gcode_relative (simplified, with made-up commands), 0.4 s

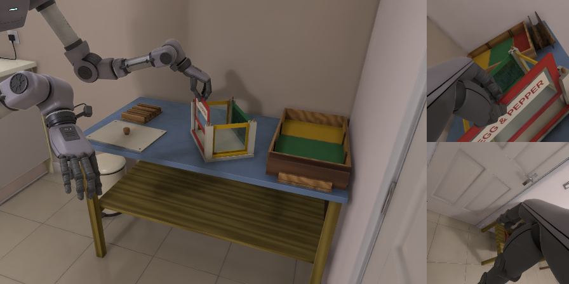R 420 -296 225, -2 -20 -98, 80 -59 11, 96, tips 15 -12 123, 26 105 124, 5 106 125, -16 106 122, -40 102 103. L 599 352 216, 8 -1 -100, -98 -16 -8, 0, tips 16 -41 123, 21 -56 124, 5 -52 125, -11 -49 121, -29 -52 109. Base. Camera 787 -886 673, -10 88 -46, 99 13 4

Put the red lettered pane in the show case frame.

T2 G91 G1 X0.2 Y-0.1 Z-50.1
